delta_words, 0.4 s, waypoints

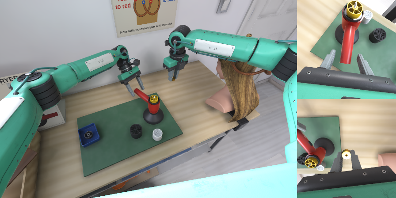R 125 461 538, 0 100 0, 84 0 54, 23. L -59 536 516, 41 82 -40, -69 -1 -72, 60. Base. Head -9 49. Camera 669, 0 76 65, 100 0 0

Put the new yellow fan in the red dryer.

R left 70 up 8 near 74 ccw 22 close 5 L right 13 down 25 near 12 tipaway 0 B500500500
